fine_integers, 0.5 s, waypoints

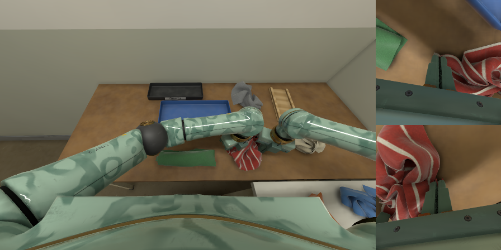R 340 -323 24, -1 1 -100, -41 -91 -1, 2. L 350 -183 25, 0 0 -100, 40 -92 0, 2. Base. Head 0 58. Camera 141 -1 546, 53 0 -85, 0 -100 0
34042,-32335,2433,-30629,6568,192,239,35037,-18261,2456,30733,6424,0,212,0,0,0,16,10120

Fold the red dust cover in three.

35175,-32788,9033,-29512,10858,238,0,35886,-16558,8924,29447,10923,37,153,-7,-10,1,32,10116
